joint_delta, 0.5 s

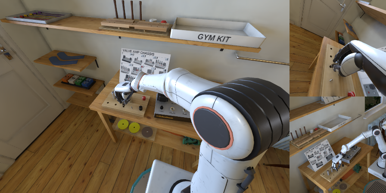R joints -43 14 112 47 28 -81, 443 486 88, 4 10 -99, 29 95 11, 9, tips 22 50 176, 35 81 178, 9 81 178, -14 57 86, -30 57 77. Torso joints 434. Base. Head 19 47. Camera 16 184 680, 64 22 -73, 32 -95 0

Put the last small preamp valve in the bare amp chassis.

R590386613627529283491t503533487i496483493m498483492r499502494l500502496 B500500500 E500500
